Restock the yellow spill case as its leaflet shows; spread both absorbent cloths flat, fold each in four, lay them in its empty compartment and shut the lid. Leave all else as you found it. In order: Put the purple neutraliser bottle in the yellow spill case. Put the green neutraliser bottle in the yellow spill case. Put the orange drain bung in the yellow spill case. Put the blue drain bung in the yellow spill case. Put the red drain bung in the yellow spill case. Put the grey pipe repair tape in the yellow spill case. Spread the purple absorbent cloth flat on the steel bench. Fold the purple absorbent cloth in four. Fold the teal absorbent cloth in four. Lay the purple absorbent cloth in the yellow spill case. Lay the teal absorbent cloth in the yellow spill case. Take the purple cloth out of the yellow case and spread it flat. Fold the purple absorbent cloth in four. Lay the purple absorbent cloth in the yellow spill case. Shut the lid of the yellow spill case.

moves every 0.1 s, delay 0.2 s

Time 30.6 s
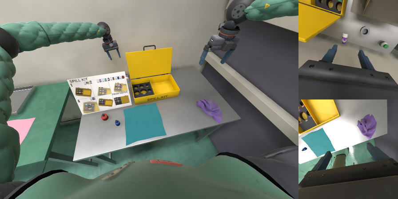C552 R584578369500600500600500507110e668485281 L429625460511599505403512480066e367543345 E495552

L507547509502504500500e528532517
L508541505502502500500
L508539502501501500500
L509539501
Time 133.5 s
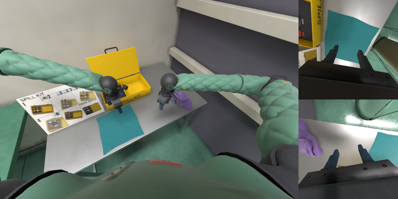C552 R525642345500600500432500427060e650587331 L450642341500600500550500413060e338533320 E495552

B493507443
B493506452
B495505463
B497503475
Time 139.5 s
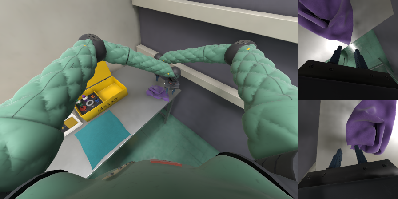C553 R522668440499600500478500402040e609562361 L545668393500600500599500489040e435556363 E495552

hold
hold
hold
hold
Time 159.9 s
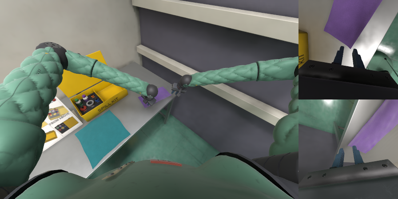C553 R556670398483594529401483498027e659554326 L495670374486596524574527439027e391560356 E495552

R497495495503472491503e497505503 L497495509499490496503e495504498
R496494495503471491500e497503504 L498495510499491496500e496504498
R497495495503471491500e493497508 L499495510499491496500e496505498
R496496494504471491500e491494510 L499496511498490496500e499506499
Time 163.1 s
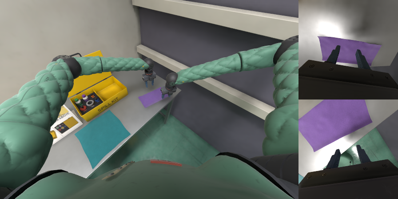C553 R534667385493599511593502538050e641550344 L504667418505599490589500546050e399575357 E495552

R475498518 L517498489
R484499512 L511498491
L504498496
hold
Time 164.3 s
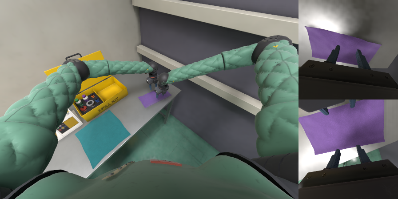C553 R524680392494599510586500552050e629556352 L511680416505599489586501552050e407582357 E495552

R499518499501499500500e490513505 L500517499
R499512498e493512503 L499512499
R500511498500500500495 L498512498501500500495
R499507499 L499507498
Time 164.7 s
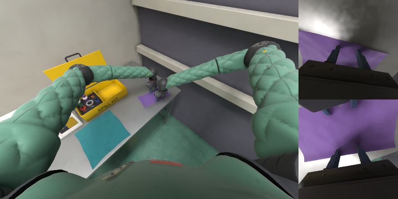C553 R524688392494599510585500553050e626560353 L511688416506599490585501553051e409587356 E495552

R499503499500501500492 L499504498500501500490
L499504499499502500500
R500503499500502500492 L499504499499502500490
hold
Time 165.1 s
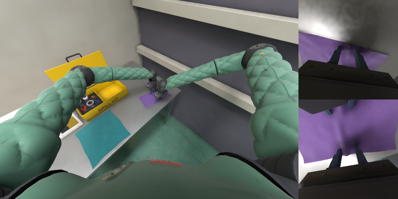C552 R524689393494599511586500552032e626562354 L511689417506599490586500551032e410588357 E495552

R500503499500502500490 L499504498500502500492
hold
R500503498500502500490 L499504498500501499490
L499504498500502499500
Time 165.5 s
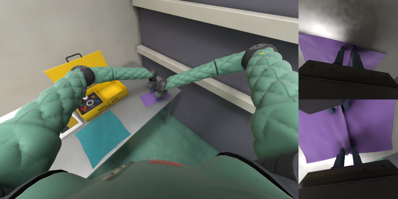C552 R524689394494599511587500550014e626562354 L511689417506599490587500550015e410588357 E495552

R500503498499501500493 L499504498499502500493
R500503498499502500493 L499504498499502500493
R500503498500502500495
R499503498500501500495
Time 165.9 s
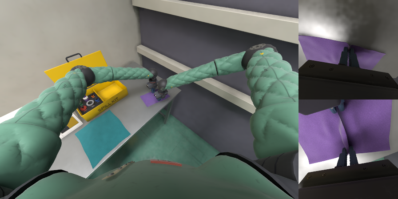C552 R524689393494599510588500547004e626562354 L511689417506599490588500547007e410588357 E495552

R499502498 L498503498
hold
hold
R500502498500500500490
hold
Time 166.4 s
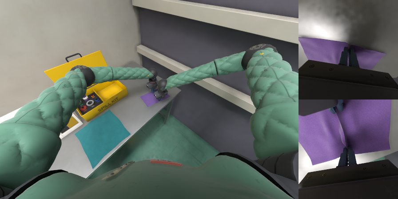C552 R524689393494599510588501547004e626562354 L511689417506599490588500547007e409588357 E495552

hold
R499487498500499500500 L498488498
R499470497 L498471498500499500500
R498454498501499500500 L499454499500499500495
R501447499500499499500e508471497 L501446498500499500500
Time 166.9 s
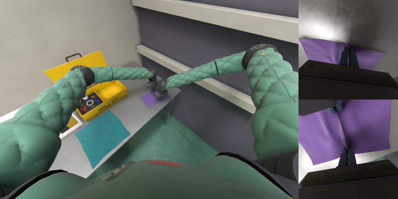C553 R524683392494599510588501547004e628559352 L511684416506599489588500548005e407585356 E495552

R507445502500498499500e510469494 L507444502500499500500
R513447506e513474491 L513448506500499500500
R521451512e518478487 L521451512
R526456516e520481485 L527456515
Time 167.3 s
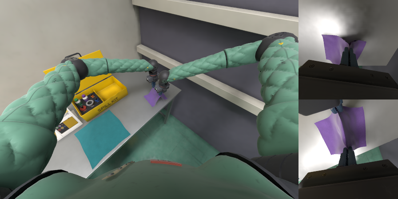C553 R528661394494599511587500549004e635545348 L514661418506599490587500549003e406573359 E495552

R531461519e520486484 L532461519
R532472518e517490486 L531471517
R519498510501500498500 L519498510501500498500
R500526499502500496500 L500526500503499496500
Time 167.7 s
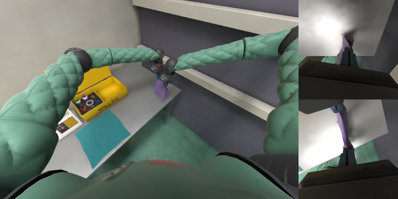C553 R540645401494599510587500549004e644538340 L527645425506599489587500549003e419566362 E495552

R481539489503500494500 L480540490504499494500
R469536484504500493500 L469536484504500493500
R464534479505500492500 L464534479504500492500
R465531477505501492500e454519529 L465532477504499492500
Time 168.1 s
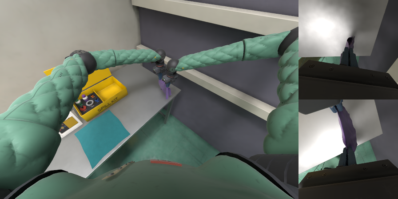C553 R536657400500599513587494549004e635543347 L523657423512599493587493550003e408574359 E495552

R466530476505501493500e451519528 L466530477505499492500e459522482
R466529477505500492500 L466529478505500492500
R466528479506500492500 L466527479505500492500
R467526480505501492500 L467526479505499491500
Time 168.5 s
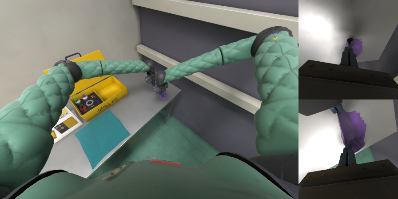C553 R523671391511597520586480547004e618550358 L509671415523597500585480549003e389582351 E495552

R472519483505501492500 L472520483504499492500
R477514486504500493500 L477515487503500493500
R481512488503500495500 L482512488503500495500
R485511489503500496500 L485510489503499495500
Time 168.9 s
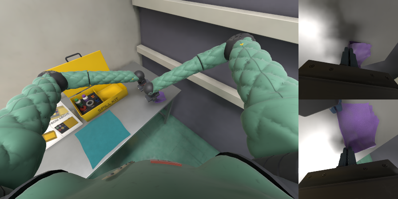C553 R509682384524593527583466544003e599557366 L496682407535593506581466548003e374589342 E495552

R491506493502500497500 L491506493
L496501497501500499500
hold
L502499499
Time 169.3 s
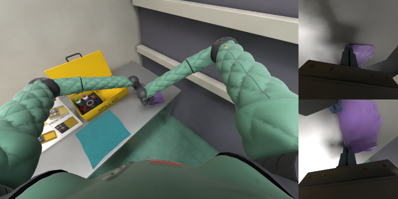C553 R505685381528591529581461543003e591561368 L491685405540591509579461548003e368592337 E495552

hold
hold
L501498499
R502499499 L502498499
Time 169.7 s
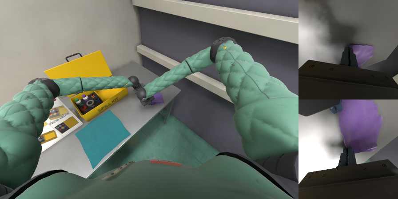C553 R505685381528592529581461544003e591561368 L491685405540591509579461547003e368592337 E495552

hold
L502499499
hold
hold
hold
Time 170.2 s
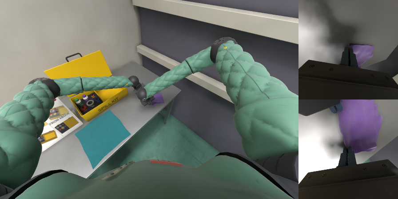C553 R505685381528592529581461544003e592561368 L492685405540591509579461547003e368592337 E495552

hold
R500498499500500500517 L501498499500500500518
hold
hold
R501499499
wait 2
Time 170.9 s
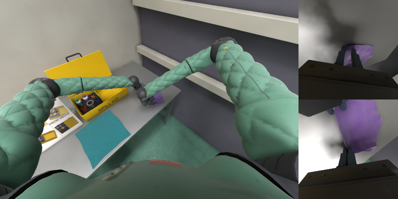C553 R505685381528592529581461544003e592560368 L492685405540591509579461548021e368592337 E495552

hold
hold
R497495496 L496494497
R489484489 L486484493501501500500
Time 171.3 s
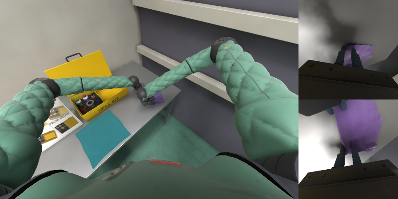C553 R505685381528592529581461544020e592560368 L492685405540591509579461548021e368592337 E495552

R488475482500502502505 L480475494502505502504
R499473479499505504500 L480473502505515506500e495478504
R515477482497508506500 L490477511507524509500
R526483488496509508500 L501483516508527510500
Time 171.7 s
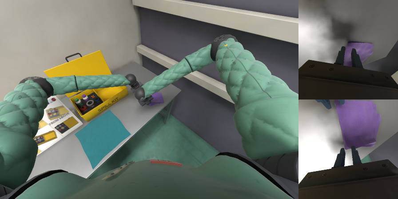C553 R503676374526593527585465540025e594557368 L485676405536593508587463533024e364586336 E495552

R533488496496509508503 L510491513507528511500
R535489503496509508500 L516494510506529511500
R535488508496509507503 L519494508506528510500
R535488510496509507500e543493480 L522496504505528509504
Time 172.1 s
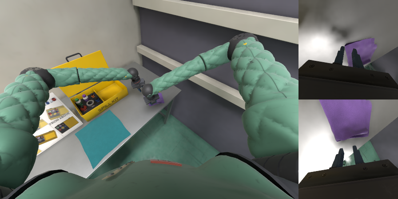C553 R516671373517597519593478530032e612554361 L488672410525597505597476491025e371579343 E495552

R535489512495509507503e542494478 L524497503504528509503e540493522
R537489515495509506500 L527497502504529509500e542493521
R538489517495509506500 L528497502503529509500e544494520
R539489518495509506500 L530498501502529508500
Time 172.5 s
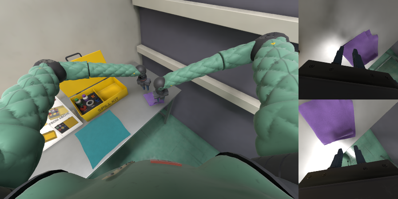C553 R529667378511599511597487519034e632551351 L498672412515599504588488455028e385574351 E495552

R539488518495509506505 L530499501501529508500
R541487518495509505500 L530499501500529508500
R541488517495508504500 L529498502499525507505
R537489514497505503500e521498481 L523497503500516504500
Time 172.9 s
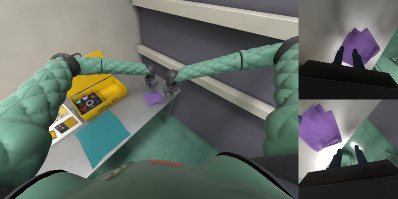C553 R548662387502600502600498505039e647549338 L512672413503600500558499418028e402571358 E495552

R526491509e513497488 L515498502500507502500
R513493504500501500500
hold
hold
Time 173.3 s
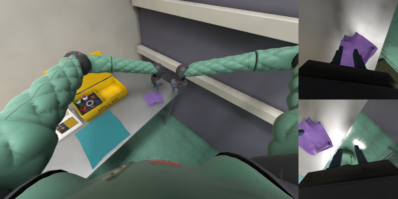C553 R557660390499600500600501502039e654548331 L517672414499600500549500413033e411571360 E495552

hold
R500499499 L501498499500500500503
hold
hold
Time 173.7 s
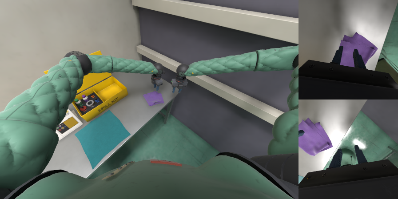C553 R558660390500600500600500502039e655548331 L518672414500600500549500413033e411571360 E495552

L498499499501500500494
L498499499
L499498499500500499500
L499498499
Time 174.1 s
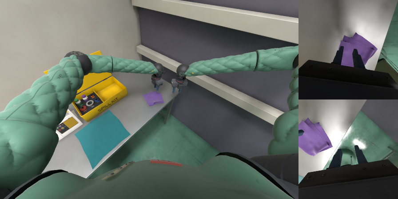C553 R558660390500600500600500502039e655548331 L517672414499600500549501413030e411571360 E495552

L499499499500500500500
hold
L500498498
R498498498 L498498498
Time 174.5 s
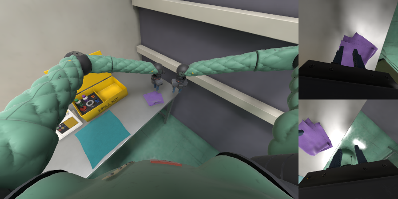C553 R558660390500600500600500502039e655548331 L518672414500600500549500413030e411572360 E495552

hold
R498498499
hold
hold
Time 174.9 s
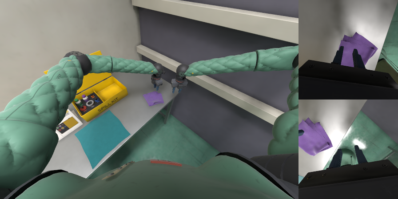C553 R557660390500600500600500502039e655548331 L517672413500600500549500413030e411571360 E495552

L496511499500501500500
L492523498500502500500
L491528497500503500500
L492524498500503500500
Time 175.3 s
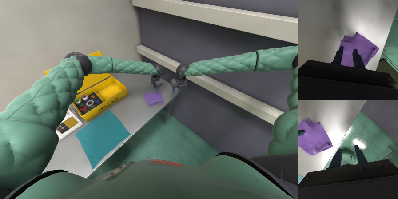C553 R557660390500600500600500502039e655548331 L515679413500600500547500412030e410574360 E495552

L495518499
L498513499
L500511498
L499510498501500500496
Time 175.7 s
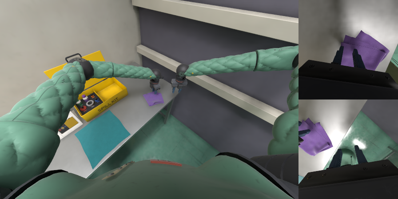C553 R558660390500600500600500502039e655548331 L514686413500600500546500411030e411579358 E495552

L498505499501501500500
L498501499500501500490
L498502500500501500500
L498501500500502500490
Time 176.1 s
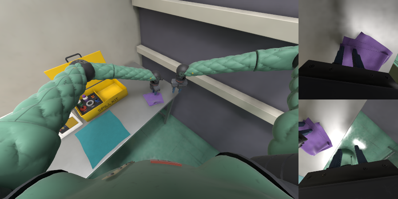C553 R557660390500600500600500502039e655548331 L514689413500600500545500411020e411581359 E495552

hold
L499502499500502500495
L499501499500502500495
hold
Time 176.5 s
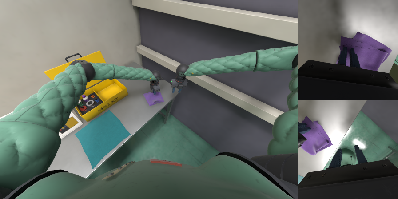C553 R558660391500600500600500502039e655548331 L514689414500600500542500409003e411581359 E495552

hold
hold
L498500498
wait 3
L495489497
L491477495
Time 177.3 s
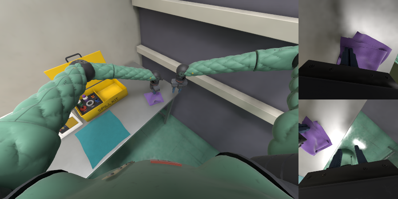C553 R558660390500600500600500502039e655548331 L514689413500600500542500409003e411581358 E495552

L487469494
L487469492
L486470492
L487474492
